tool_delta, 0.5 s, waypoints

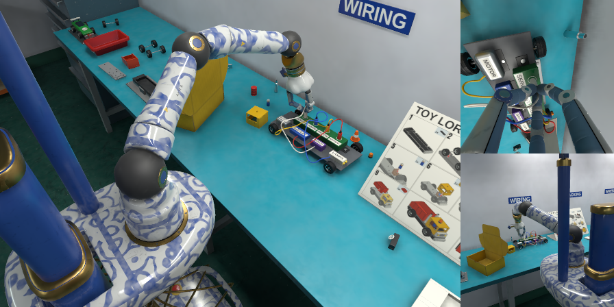R 230 696 951, 30 95 -1, 95 -30 -3, 1, tips 0 -9 146, 7 3 147, -7 4 147. Base. Camera 790, -4 69 73, 100 5 0

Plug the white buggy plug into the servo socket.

R500492516500500500510t500516491i478488484m524487484 B500500500
